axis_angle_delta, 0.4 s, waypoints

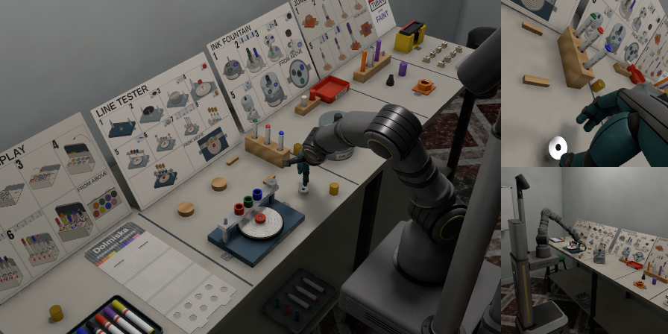R 459 -71 901, 0 0 -100, 69 -73 0, 38, tips 13 14 104, 20 65 105, 5 65 105. Base. Camera -228 975 1920, 50 -60 -62, -77 -64 -1

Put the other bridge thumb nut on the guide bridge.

position: -0.1 0.0 -1.7; rotation: 0.18 -0.31 0.93 0.4; gripper: 3.8; thumb: 0.0 0.0 0.0; index: 0.0 0.0 0.0; middle: 0.0 0.0 0.0
base: 0.0 0.0 0.0
